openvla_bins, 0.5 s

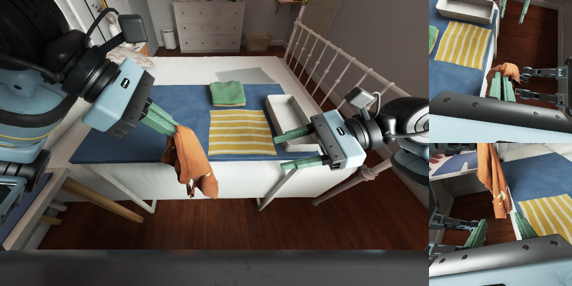R 159 20 332, -85 29 44, 1 -83 55, 60. L -77 -25 276, 59 45 67, 0 83 -56, 4. Base. Head 0 52. Camera 1232, 0 -62 -78

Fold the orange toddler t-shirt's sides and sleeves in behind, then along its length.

141 124 127 128 133 124 139 141 131 132 122 80 163 9 128 128 128 128 128
